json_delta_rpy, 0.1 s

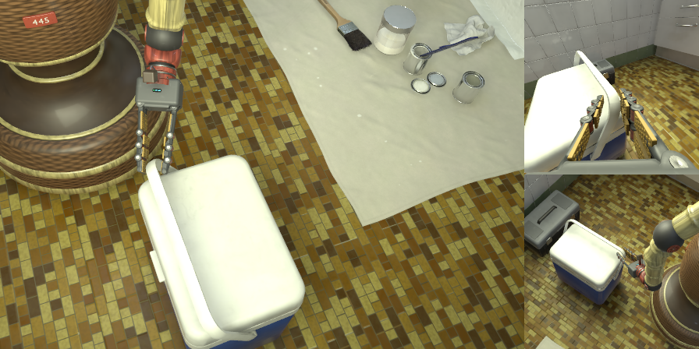R 471 136 397, 83 -35 -43, -42 -90 -8, 33. Camera 1048 61 1340, -44 26 -86, 36 93 9

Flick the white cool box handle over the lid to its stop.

{"arm": {"position": {"x": -0.3, "y": -9.7, "z": -7.2}, "rotation": {"roll": 3.1, "pitch": -2.3, "yaw": -2.2}}}
